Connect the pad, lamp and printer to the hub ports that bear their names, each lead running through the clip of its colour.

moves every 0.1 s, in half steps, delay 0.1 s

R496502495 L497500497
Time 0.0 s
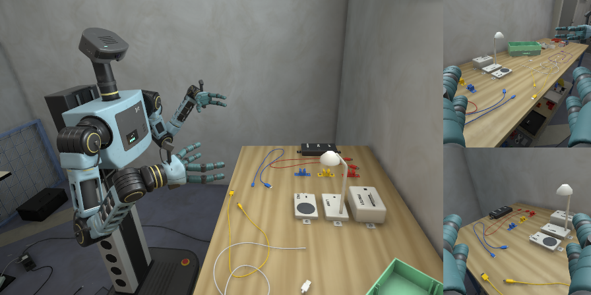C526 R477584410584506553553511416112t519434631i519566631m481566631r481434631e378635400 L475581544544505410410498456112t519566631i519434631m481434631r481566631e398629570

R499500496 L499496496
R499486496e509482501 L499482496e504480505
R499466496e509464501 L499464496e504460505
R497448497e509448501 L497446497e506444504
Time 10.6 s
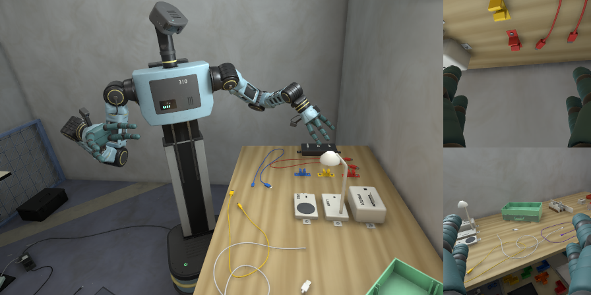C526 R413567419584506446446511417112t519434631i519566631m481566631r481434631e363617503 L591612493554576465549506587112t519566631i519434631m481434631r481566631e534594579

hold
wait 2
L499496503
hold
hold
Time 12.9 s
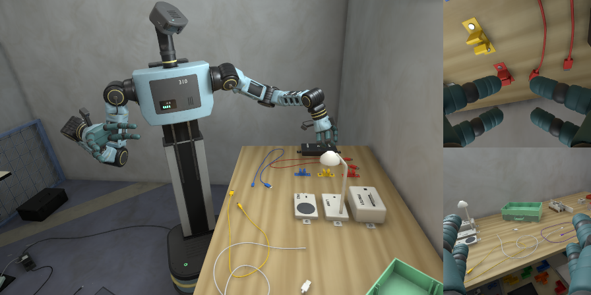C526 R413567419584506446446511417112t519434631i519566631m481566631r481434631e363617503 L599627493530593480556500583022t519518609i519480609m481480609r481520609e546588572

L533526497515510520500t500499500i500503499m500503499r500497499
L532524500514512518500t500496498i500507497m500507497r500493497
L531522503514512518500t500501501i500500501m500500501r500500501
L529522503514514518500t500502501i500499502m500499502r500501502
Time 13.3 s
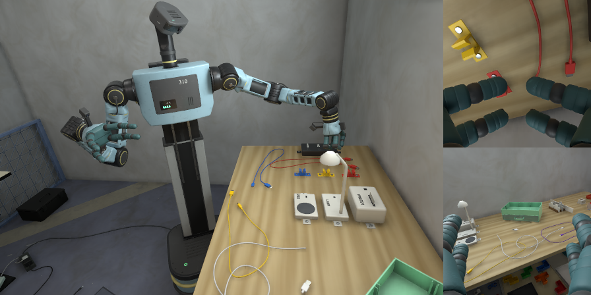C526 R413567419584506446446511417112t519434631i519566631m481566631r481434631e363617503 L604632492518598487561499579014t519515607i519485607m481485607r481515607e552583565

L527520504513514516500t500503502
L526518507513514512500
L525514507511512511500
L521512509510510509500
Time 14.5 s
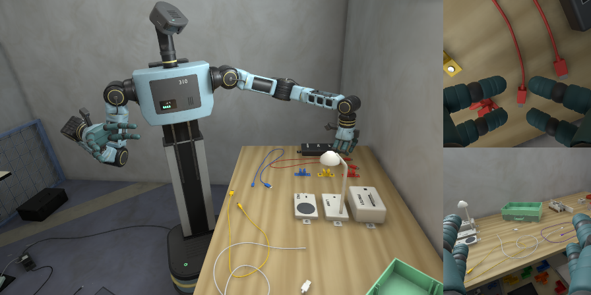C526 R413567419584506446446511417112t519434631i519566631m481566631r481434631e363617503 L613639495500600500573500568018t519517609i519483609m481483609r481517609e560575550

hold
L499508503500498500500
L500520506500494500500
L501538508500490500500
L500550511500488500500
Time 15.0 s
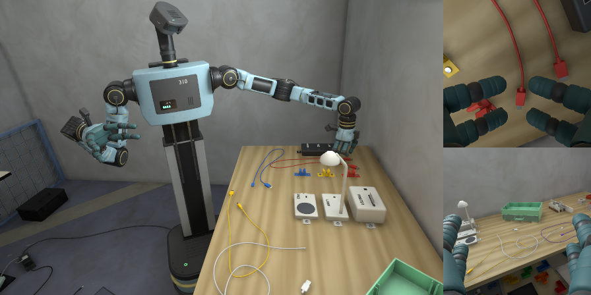C526 R413567419584506446446511417112t519434631i519566631m481566631r481434631e363617503 L613641495500600500572500570018t519517609i519483609m481483609r481517609e560576549

L502552510500488500500
L499546507
L500532504
L499520503499498498500
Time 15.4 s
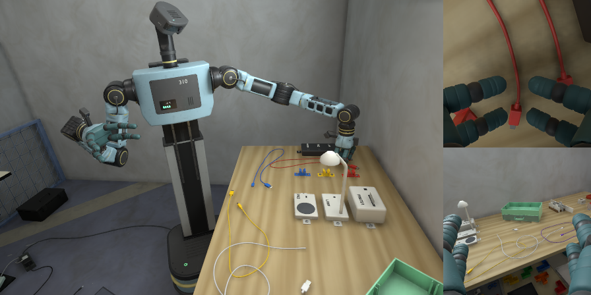C526 R413567419584506446446511417112t519434631i519566631m481566631r481434631e363617503 L613649496499600500568500574018t519517609i519483609m481483609r481517609e558580547

hold
hold
hold
hold
L496500501
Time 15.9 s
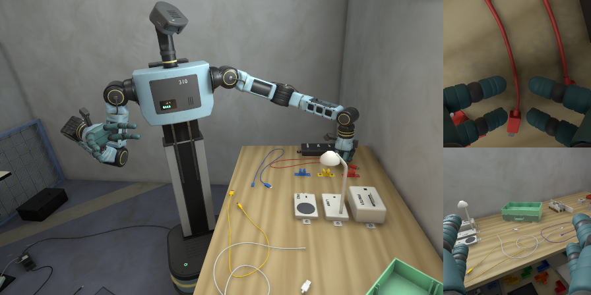C526 R413567419584506446446511417112t519434631i519566631m481566631r481434631e363617503 L614652497500600500567500574018t519517609i519483609m481483609r481517609e558581547

L496502501
L496506501
L498508501
L498508501
L498508501
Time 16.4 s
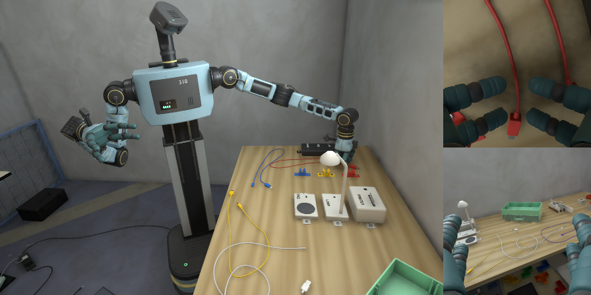C526 R413567419584506446446511417112t519434631i519566631m481566631r481434631e363617503 L613653497500600500567500574018t519517609i519483609m481483609r481517609e558581547

L498508501
L499508503
L499506503
hold
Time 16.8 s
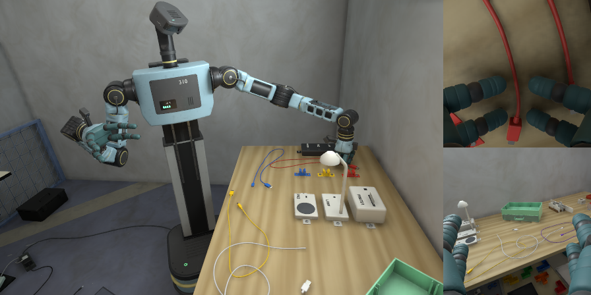C526 R413567419584506446446511417112t519434631i519566631m481566631r481434631e363617503 L614654496500600500567500574018t519517609i519483609m481483609r481517609e557582546

hold
hold
L501496497492500490500t500495500i500505500m500505500r500495500
L504494494485500484500
L504494494485500484500
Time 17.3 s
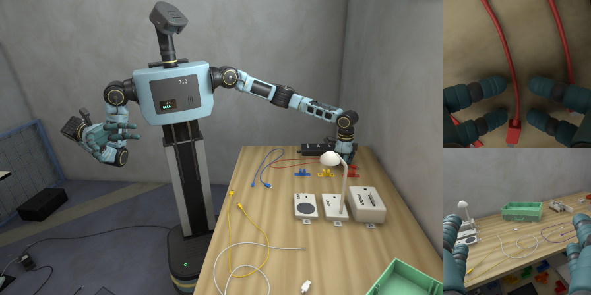C526 R413567419584506446446511417112t519434631i519566631m481566631r481434631e363617503 L614655497500600500567500574018t519517609i519483609m481483609r481517609e557582546

Lt500495500i500505500m500505500r500495500
Lt500495500i500505500m500505500r500495500
Lt500495500
Lt500495500i500505500m500505500r500495500
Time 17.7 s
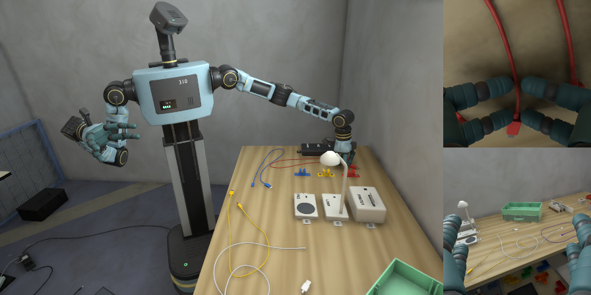C526 R413567419584506446446511417112t519434631i519566631m481566631r481434631e363617503 L615655496508599493567500574004t519510609i519490609m481490609r481511609e557582551

Lt500495500i500505500m500505500r500495500
Lt500495500m500505500r500495500
Lt500495500i500505500m500500501r500499500
Lt500494499i500506499m500499499r500501499
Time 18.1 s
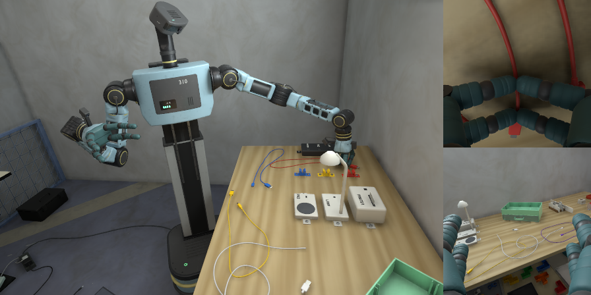C526 R413567419584506446446511417112t519434631i519566631m481566631r481434631e363617503 L615654495508599493567500574000t519506610i519493610m481493609r481506609e557582551

Lt500497497i500504497m500504497r500496497
Lt500496496i500506495m500506496r500494497
Li500507494m500507496r500494497
Lt500495496m500507496r500493497
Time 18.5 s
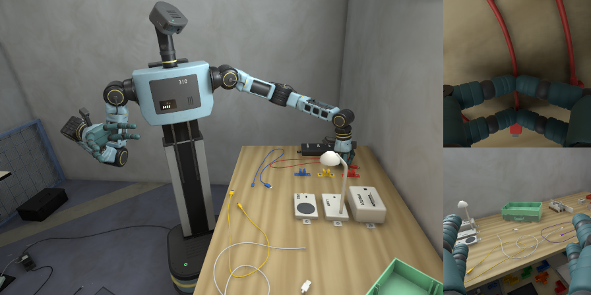C526 R413567419584506446446511417112t519434631i519566631m481566631r481434631e363617503 L615654495508599493567500574000t519505610i519492611m481494609r481506609e557582551

L498502501i500508494m500508495r500493496
Lt500494495r500492495
Li500509493m500509494
Li500510493r500491494
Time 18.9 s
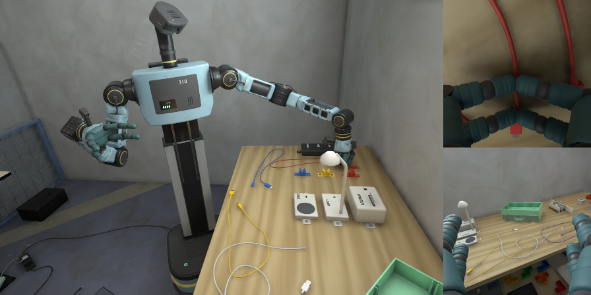C526 R413567419584506446446511417112t519434631i519566631m481566631r481434631e363617503 L615654495508599493567500574000t519505610i519493610m481494609r481506609e557582551

L498500501t500493494i500510492m500510493
L498498501i500511491m500511492r500490493
L498488501t500492494
L498476501i500512490m500512491r500489492
L497462499504504499500t500493494i500511491m500510492r500490493e510474509
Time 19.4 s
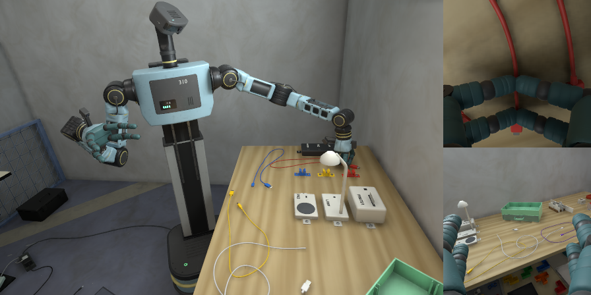C526 R413567419584506446446511417112t519434631i519566631m481566631r481434631e363617503 L615653495508599493567500574000t519505610i519493610m481495609r481505609e557582551

L494450496505508496500e513468510
L491448489510518492500t500492494i500512491m500510492
L489450483514528488500t500492493i500512490m500511491r500489492
L488458477520538481500i500513490r500489491
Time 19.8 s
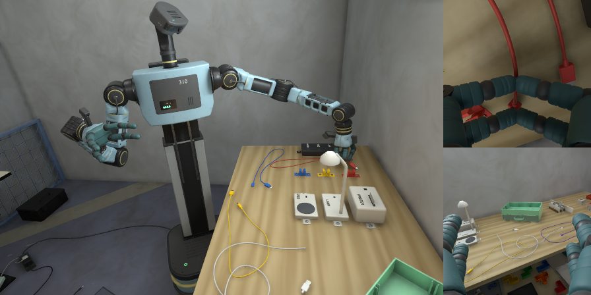C526 R413567419584506446446511417112t519434631i519566631m481566631r481434631e363617503 L614646494511599496571495570000t519505610i519493610m481495609r481505609e559577553

L486464471525544477500t500491493i500513489m500512490r500488491
L485470467529548475500t500491492i500514488r500488490
L484472465530550473500m500513489r500487490
L486472465530550473500t500490491i500515487r500487489
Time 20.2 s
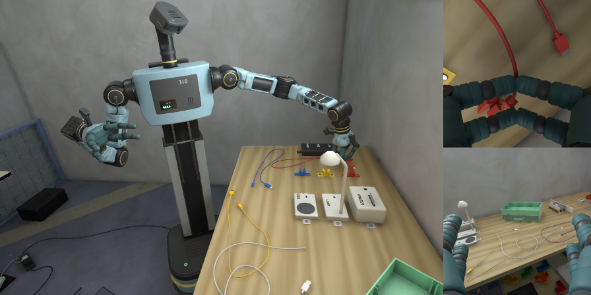C526 R413567419584506446446511417112t519434631i519566631m481566631r481434631e363617503 L613640489524597506585477548000t519505610i519493610m481495609r481505609e560573551

L487472467530550473500m500514488
L487472468530550473500i500516486m500515487r500486488
L485472469530550473500t500489491
L487472468529548471500t500489490i500517485m500515486r500485487
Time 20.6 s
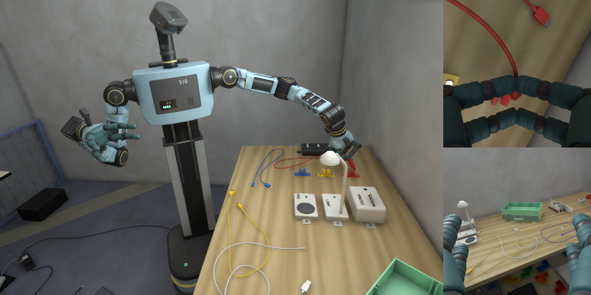C526 R413567419584506446446511417112t519434631i519566631m481566631r481434631e363617503 L611636484541590513589457516000t519505610i519493610m481495609r481505609e561573547

L487470467531548470500i500517484m500516485r500485486
L488470466531546470500t500488489r500484486
L488468466533546469500i500518483m500517484r500484485
L488466466533546469500
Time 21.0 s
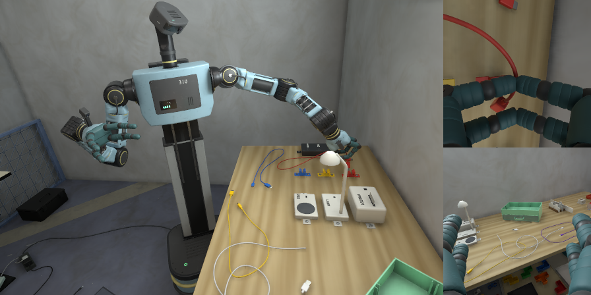C526 R413567419584506446446511417112t519434631i519566631m481566631r481434631e363617503 L610631478560579514580443483000t519505610i519493610m481495609r481505609e561574544

L488466466532546468500
L490466465534544467500
L492466464534542467500
L494464459535542464500
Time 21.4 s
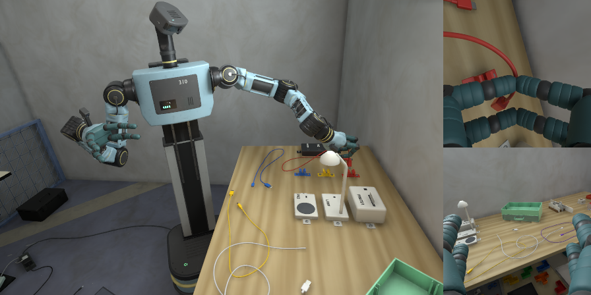C526 R413567419584506446446511417112t519434631i519566631m481566631r481434631e363617503 L609625472576564510560436452000t519505610i519493610m481495609r481505609e561575542

L494464457535540464500
L494466453537540464500
L495468450537538464500
L495472444539536463500
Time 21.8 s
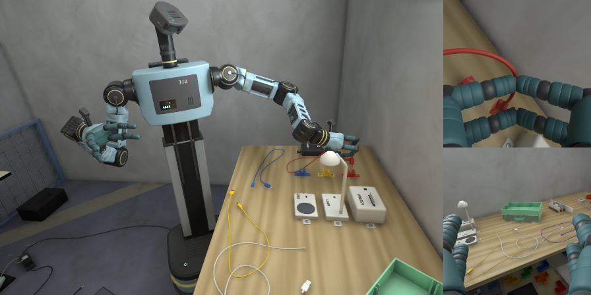C526 R413567419584506446446511417112t519434631i519566631m481566631r481434631e363617503 L609619464589546502533440427000t519505610i519493610m481495609r481505609e560577538

L494476438541534462500
L491480430543532463500
L491484424543530463500
L489488418546528464500
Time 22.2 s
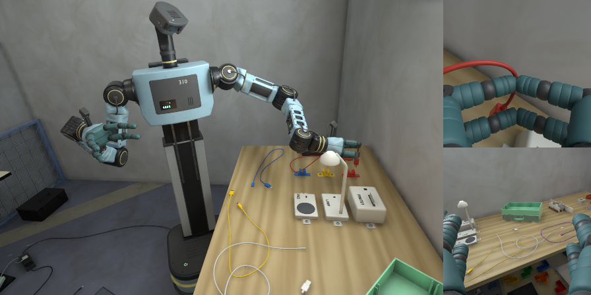C526 R413567419584506446446511417112t519434631i519566631m481566631r481434631e363617503 L608615454596529494509453412000t519505610i519493610m481495609r481505609e558580532

L487494415547528466500
L488502416546524471500
L486510424542522477500
L488518438534516482500
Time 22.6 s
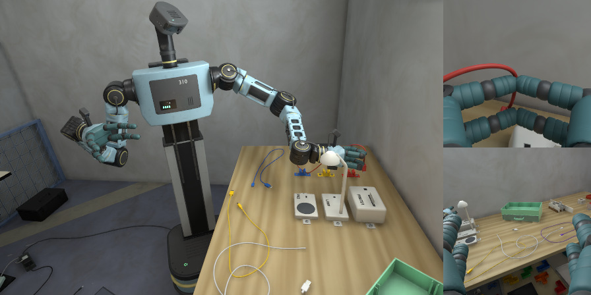C526 R413567419584506446446511417112t519434631i519566631m481566631r481434631e363617503 L606614438598512483486482403000t519505610i519493610m481495609r481505609e554584522

L491526456525512488500
L495526476514508492500
L496524491
L497514499
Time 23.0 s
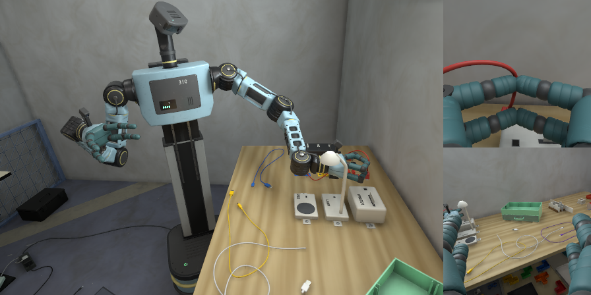C526 R413567419584506446446511417112t519434631i519566631m481566631r481434631e363617503 L605617430597507479479497402000t519505610i519493610m481495609r481505609e549586515

hold
L499502503
hold
hold
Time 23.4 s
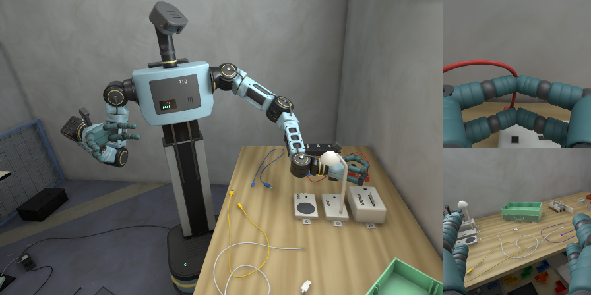C526 R413567419584506446446511417112t519434631i519566631m481566631r481434631e363617503 L605619430597507478478498403000t519505610i519493610m481495609r481505609e548587514

hold
L497498503497502503500
L495496504490504508500
L494496507481510518500
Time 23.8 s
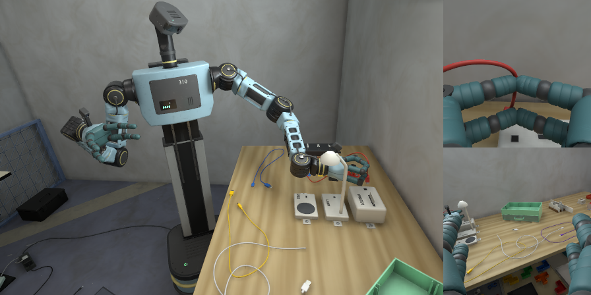C526 R413567419584506446446511417112t519434631i519566631m481566631r481434631e363617503 L605619430597508477477497403000t519505610i519493610m481495609r481505609e548587514

L493498509474514528500
L489498511465520536500
L486498514459524542500
L484498515456528546500
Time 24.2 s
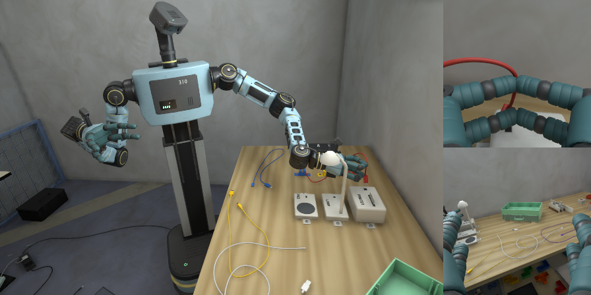C526 R413567419584506446446511417112t519434631i519566631m481566631r481434631e363617503 L604620431593518467471477407000t519505610i519493610m481495609r481505609e553585521

L484498515457530548500
L486500514459532549500
L486500514461536548500
L487502512464540549500
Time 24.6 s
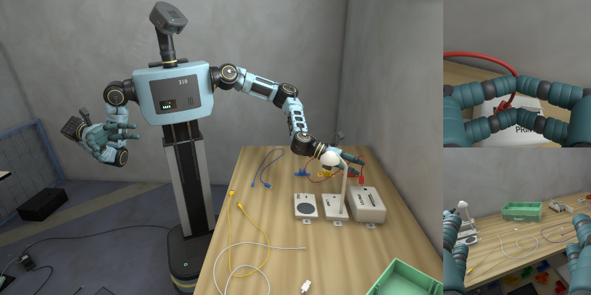C526 R413567419584506446446511417112t519434631i519566631m481566631r481434631e363617503 L601620433578531446467447422000t519505610i519493610m481495609r481505609e559579534

L487504512467544548500
L489506511473546545500
L493506509479550543500
L497510508485554538500
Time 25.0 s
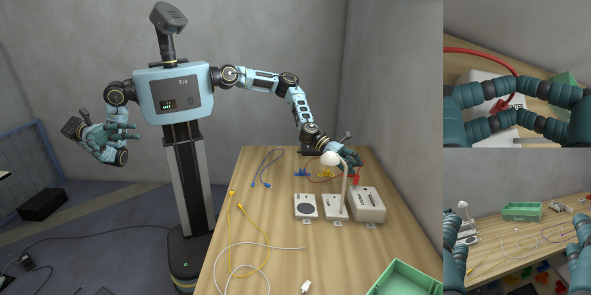C526 R413567419584506446446511417112t519434631i519566631m481566631r481434631e363617503 L599621434553536423468425442000t519505610i519493610m481495609r481505609e562569544

L500512506494556533500
L506522510507554527500
L514528514515552522500
L518530519526550517500
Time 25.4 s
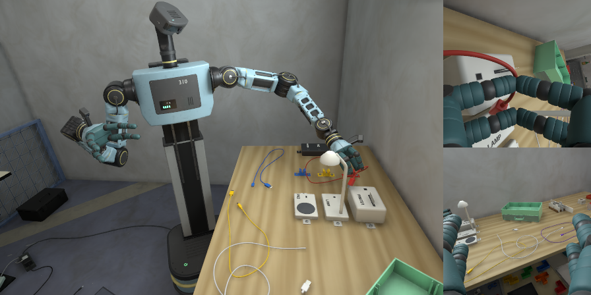C526 R413567419584506446446511417112t519434631i519566631m481566631r481434631e363617503 L598623433523539411467417455000t519505610i519493610m481495609r481505609e562569548

L517532521535548516500
L514536529546538514500
L510538537556526512500
L505538543564510509500
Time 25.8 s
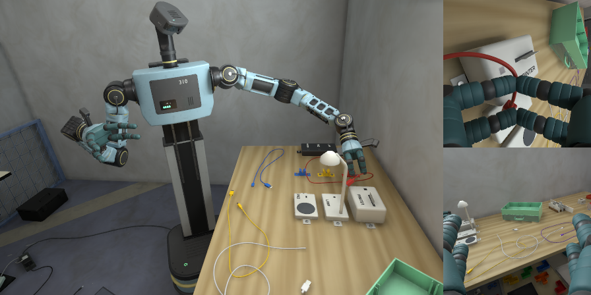C526 R413567419584506446446511417112t519434631i519566631m481566631r481434631e363617503 L601630437492559419462423448000t519505610i519493610m481495609r481505609e561574541

L502534547568496507500
L498530548567480505500
L495528547564470504500
L492524544562462503500
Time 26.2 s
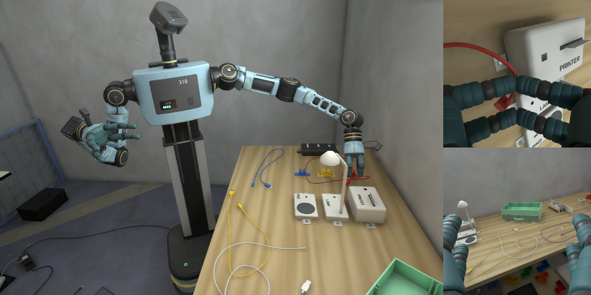C526 R413567419584506446446511417112t519434631i519566631m481566631r481434631e363617503 L601637445490584446467446423000t519505610i519493610m481495609r481505609e561571534

L490522541560458504500
L487520538557454503500
L488520535554452500500t500488489
L489520530548456500500
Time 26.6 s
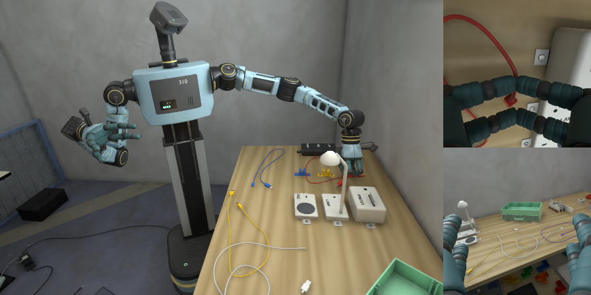C526 R413567419584506446446511417112t519434631i519566631m481566631r481434631e363617503 L601641453497597476489475404000t519505610i519493610m481495609r481505609e561570529

L489524526540462499500
L489528520528472500500
L492534512519480499500
L495534509511490500500
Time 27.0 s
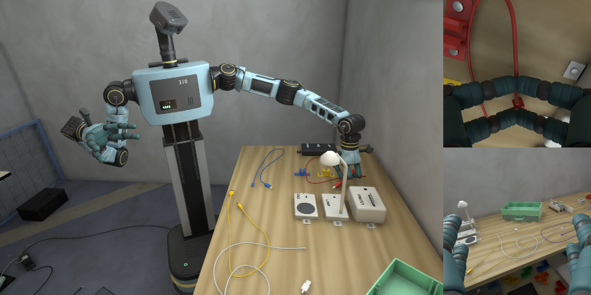C526 R413567419584506446446511417112t519434631i519566631m481566631r481434631e363617503 L600645457500600496509496400000t519505610i519493610m481495609r481505609e559571522

L495532504
L496524501
L496516501
L499508503
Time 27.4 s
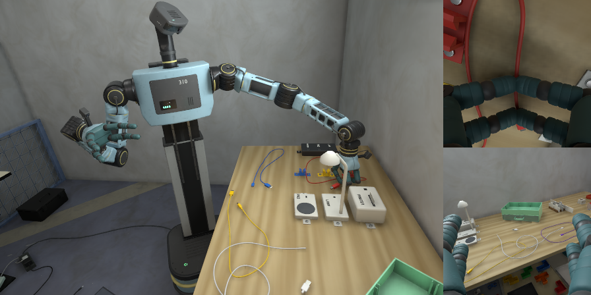C526 R413567419584506446446511417112t519434631i519566631m481566631r481434631e363617503 L599651458500600500513500401000t519505610i519493610m481495609r481505609e557574518

hold
hold
hold
hold
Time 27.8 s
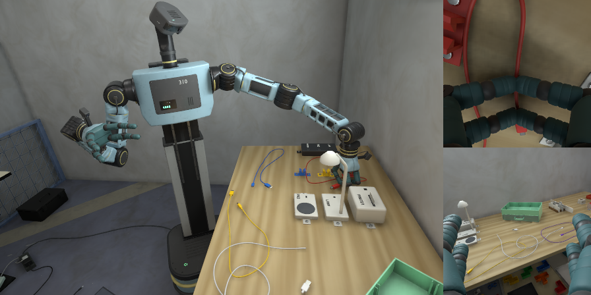C526 R413567419584506446446511417112t519434631i519566631m481566631r481434631e363617503 L599652458500600500513500401000t519505610i519493610m481495609r481505609e557574518

Lt500493492i500512488m500511489r500490490
Lt500504497i500500495m500498496r500502497
Lt500510499i500491499m500489500r500511500
Lt500512500i500489500m500488500r500512501
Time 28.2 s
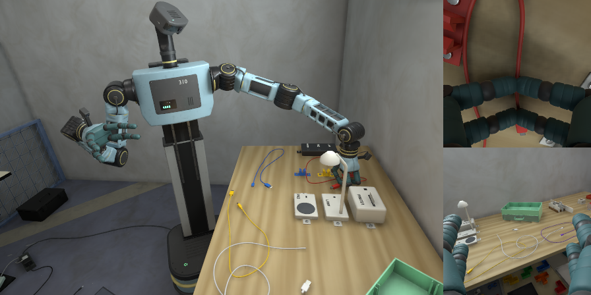C526 R413567419584506446446511417112t519434631i519566631m481566631r481434631e363617503 L599652458500600500513500401000t519506608i519493608m481494608r481506607e557574518

Lt500510502
Lt500505501i500495501m500495501
hold
hold
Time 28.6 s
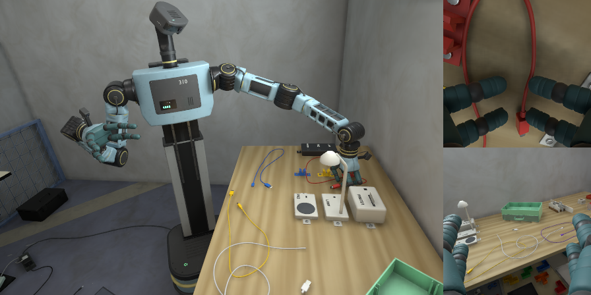C526 R413567419584506446446511417112t519434631i519566631m481566631r481434631e363617503 L599652458500600500513500401018t519517609i519483609m481483609r481517609e557574518

hold
L496496501
L496494501
L498492501
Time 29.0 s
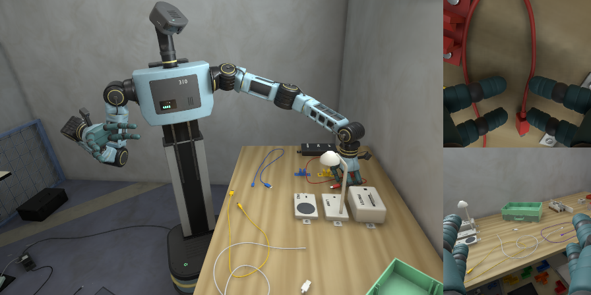C526 R413567419584506446446511417112t519434631i519566631m481566631r481434631e363617503 L599652458500600500513500401018t519517609i519483609m481483609r481517609e557574518

L498484501
L498478501
L496474501
L497474503
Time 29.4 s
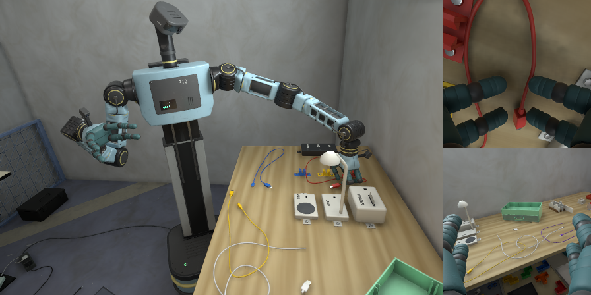C526 R413567419584506446446511417112t519434631i519566631m481566631r481434631e363617503 L599649458500600500513500401018t519517609i519483609m481483609r481517609e557573518

hold
L499488503
hold
hold
